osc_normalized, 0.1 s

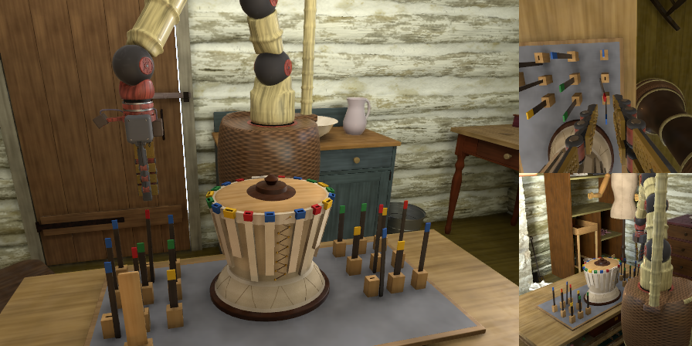R 335 -512 253, 0 0 -100, -97 26 0, 22. Base. Camera 1141 -642 551, -84 44 -32, 47 88 0

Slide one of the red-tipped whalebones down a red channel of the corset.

[-0.003, 0.001, -0.019, -0.008, -0.023, -0.042, 0.76, 0.000, 0.000, 0.000]
